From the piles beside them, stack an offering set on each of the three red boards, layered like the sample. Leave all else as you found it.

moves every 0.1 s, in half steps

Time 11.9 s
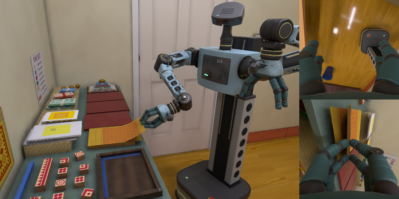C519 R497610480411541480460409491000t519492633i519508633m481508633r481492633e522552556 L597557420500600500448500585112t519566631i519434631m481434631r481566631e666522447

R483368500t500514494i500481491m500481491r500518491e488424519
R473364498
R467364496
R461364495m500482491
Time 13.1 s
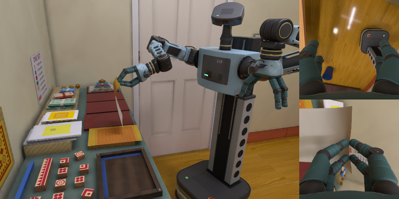C519 R467562493409535478466406492000t519493633i519508633m481508633r481492633e512529581 L597557420500600500448500585112t519566631i519434631m481434631r481566631e666522447

R406514600499496508500e473510601
R408514601e479512595
R412514596500498506500e485516587
R424512584e491514576
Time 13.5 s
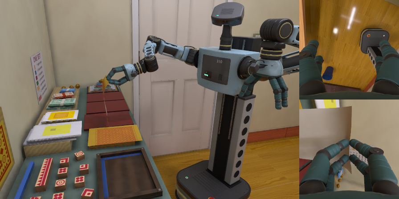C519 R452564509408531476470405492000t519493633i519508633m481508633r481492633e508530597 L597557420500600500448500585112t519566631i519434631m481434631r481566631e666522447

R438510568499498504500e494514558
R461506545
hold
hold
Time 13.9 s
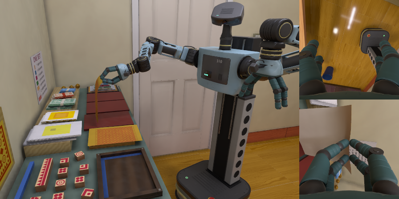C519 R443566518408530475471405492000t519493633i519508633m481508633r481492633e507532605 L597557420500600500448500585112t519566631i519434631m481434631r481566631e666522447

hold
hold
hold
hold
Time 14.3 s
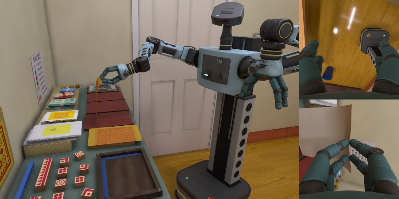C519 R443566518408530475471405492000t519493633i519508633m481508633r481492633e507532605 L597557420500600500448500585112t519566631i519434631m481434631r481566631e666522447

hold
R472506495
R442514488
R417526482501500498500
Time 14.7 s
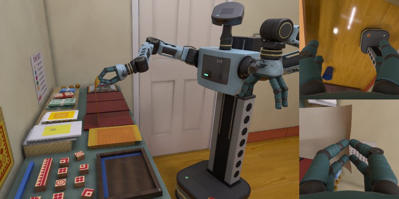C519 R441566517408530475471405492000t519493633i519508633m481508633r481492633e507533603 L597557420500600500448500585112t519566631i519434631m481434631r481566631e666522447

R419536483501500496500e496524451
R475540497503500493500
R544538513502500490500
R595542527503500488500
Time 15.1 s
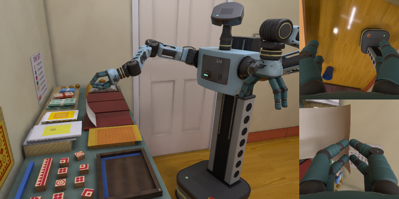C519 R431572515409533476469405491000t519493633i519508633m481508633r481492633e506536600 L597557420500600500448500585112t519566631i519434631m481434631r481566631e666522447

R611546534503500488500e500498537
R611558534503500488500e500504532
R608570530502500490500e499510519
R601584527e496522509
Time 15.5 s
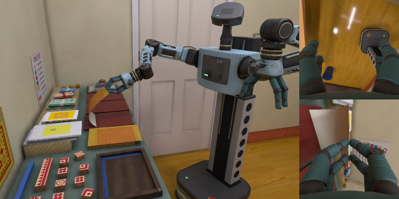C519 R449581519411538476463408490000t519493633i519508633m481508633r481492633e506536606 L598557420500600500448500585112t519566631i519434631m481434631r481566631e666522447

R593592526e494532498
R585602525e493542491
R575606521e493548480
R562608518e494554476
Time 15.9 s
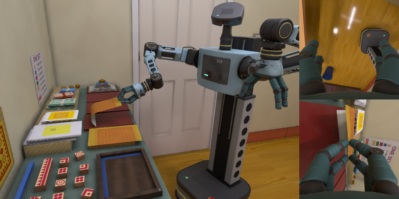C519 R466598524412540476461408490000t519493633i519508633m481508633r481492633e505542605 L597557420500600500448500585112t519566631i519434631m481434631r481566631e666522447

R548604515e496554473
R534592511e496546473
R522572509
R513546505
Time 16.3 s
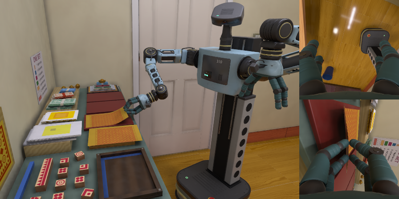C519 R472614526411540477461408490000t519493633i519508633m481508633r481492633e505550601 L597557420500600500448500585112t519566631i519434631m481434631r481566631e666522447

hold
hold
hold
R501500503
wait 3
R501500503
hold
hold
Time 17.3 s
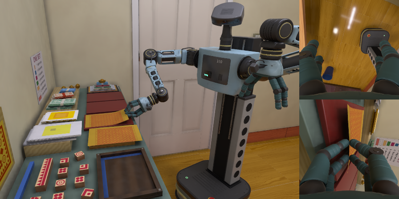C519 R473617526412540477461409490000t519493633i519508633m481508633r481492633e505552600 L597557420500600500448500585112t519566631i519434631m481434631r481566631e666522447

R501498503t500512494i500483492m500484492r500516492
R501496503t500504496i500493495m500493495r500507495
R505492504t500495498i500503498m500504498r500497498
R515490506t500493498i500507498m500507498r500493498
R543488511t500492499i500509499m500509499r500492499
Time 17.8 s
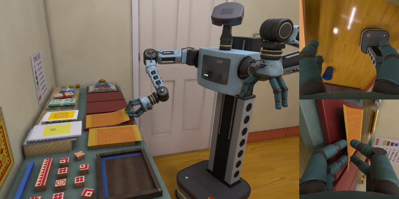C519 R474616526412541476461409489007t519488631i519511631m481511631r481489631e505552600 L597557420500600500448500585112t519566631i519434631m481434631r481566631e666522447

R572490509500502500500t500495500i500506500m500506500
R589494477i500502500m500502500r500497500e504512446
R590500437500504500500e511522408
R578504396e523532378
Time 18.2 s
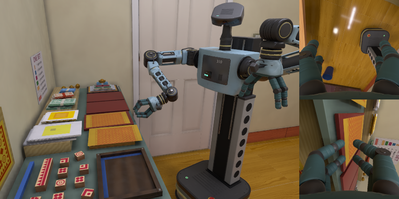C519 R488615521411541478461409490014t519484631i519515631m481515631r481485631e505553594 L597557421500600500448500585112t519566631i519434631m481434631r481566631e666522447

R563506374500504500500t500501500e534534371
R554508364e547536372
R548508362498502499500e558534377
R543508366498502499500e564532388
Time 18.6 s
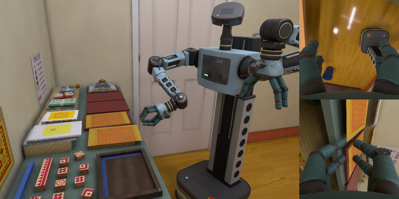C519 R496617501411540480461409490014t519485631i519515631m481515631r481485631e512559573 L597557420500600500448500585112t519566631i519434631m481434631r481566631e666522447

R534512376e571534397
R515516398
R497522426
R491518458
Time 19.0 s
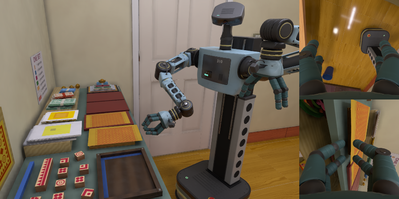C519 R499620482411541481460409491013t519485631i519515631m481515631r481485631e523565558 L597557420500600500448500585112t519566631i519434631m481434631r481566631e666522447

hold
hold
R497498501500500500500
hold
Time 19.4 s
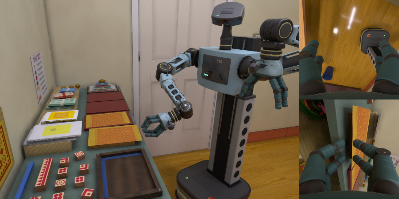C519 R498621480411541480460409491013t519485631i519515631m481515631r481485631e524566557 L597557420500600500448500585112t519566631i519434631m481434631r481566631e666522447

R499498502
hold
R491498501
R475498499
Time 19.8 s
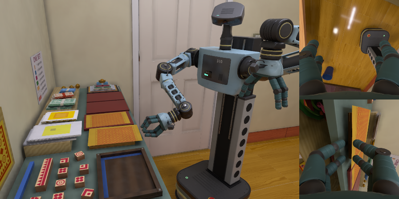C519 R498621480411541481460409491013t519485631i519515631m481515631r481485631e524566557 L597557420500600500448500585112t519566631i519434631m481434631r481566631e666522447

R465496495
R467498496
R477498497
R489498500
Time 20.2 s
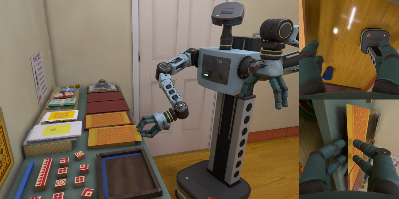C519 R493621479411541481460409491013t519485631i519515631m481515631r481485631e524566557 L597557420500600500448500585112t519566631i519434631m481434631r481566631e666522447

hold
hold
hold
R501496503t500504500i500496500m500495500r500504500
R501492503
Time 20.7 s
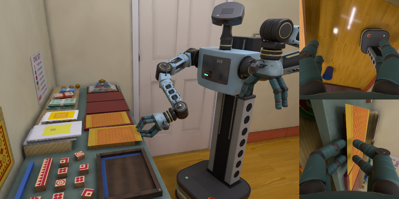C519 R492620479411541481460409491010t519487631i519513631m481513631r481486631e524566557 L597557420500600500448500585112t519566631i519434631m481434631r481566631e666522447

R501490503t500504500i500496500m500495500r500504500
R499488502t500504500i500496500m500495500r500504500
R499490504t500504500i500496500m500495500r500504500
R501488503t500504500i500496500m500495500r500504500
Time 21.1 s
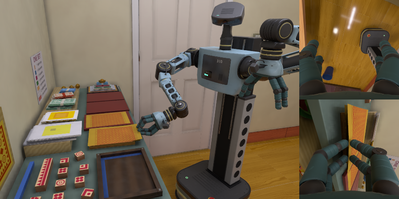C519 R492619479411541480460409491002t519491631i519509631m481508631r481490631e524565557 L597557420500600500448500585112t519566631i519434631m481434631r481566631e666522447

R510470506t500504500i500496500m500495500r500505500e493480501
R517444507t500504500i500495500m500495500r500505500e488464502
R513410505t500505500m500494500r500506500e483448506
R503384503t500506499i500493499m500493499r500507499e480440513
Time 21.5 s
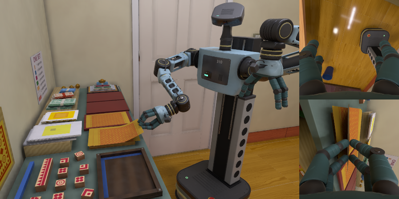C519 R494609479411541480460409491000t519493632i519509633m481507633r481491633e521560558 L597557420500600500448500585112t519566631i519434631m481434631r481566631e666522448

R489366500t500502499i500497499r500509498e480434518
R479358498t500507497i500491496m500490495r500510496e484430517
R471356497t500510495i500486493m500485492r500515493e490426515
R465358497t500513494i500482491m500480490r500519490
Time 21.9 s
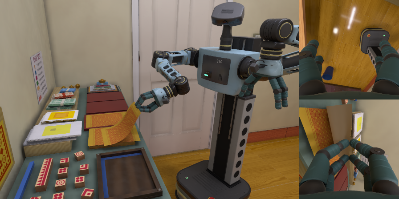C519 R491589479411541480460409491000t519493632i519509633m481507634r481492633e518548561 L597557420500600500448500585112t519566631i519434631m481434631r481566631e666522447

R457360494
R450364502499500502500
R438386531499500504500e481450542
R430416567e465460572
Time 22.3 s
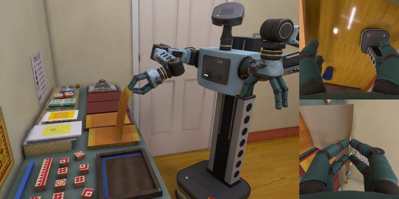C519 R482565480411540480461409491000t519493632i519509632m481507633r481492633e517539565 L598557420500600500448500585112t519566631i519434631m481434631r481566631e666522447

R425450601498500506500e453472602
R426478621498500506500e453484619
R429496631498500506500
R430506632498498506500
